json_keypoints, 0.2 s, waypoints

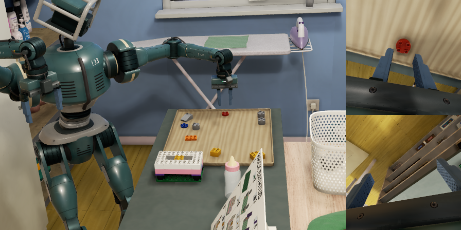R 433 -250 325, 1 0 -100, -35 94 -1, 110. L 230 595 66, 0 -1 -100, -57 -82 1, 35. Base. Camera 1961 -648 945, -80 45 -40, 52 85 -7
{"right": {"points": [432.4, -249.4, 445.4, 455.8, -310.7, 325.7, 410.5, -188.8, 325.1]}, "left": {"points": [230.3, 595.5, 185.8, 214.5, 572.0, 66.0, 246.1, 617.1, 65.6]}, "base": [0.0, 0.0, 0.000]}

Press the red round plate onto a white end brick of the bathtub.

{"right": {"points": [432.2, -249.4, 445.5, 455.5, -310.8, 325.8, 410.9, -188.7, 325.1]}, "left": {"points": [230.6, 595.1, 162.0, 214.6, 571.8, 42.2, 246.3, 616.9, 41.9]}, "base": [-0.2, 0.0, 0.000]}
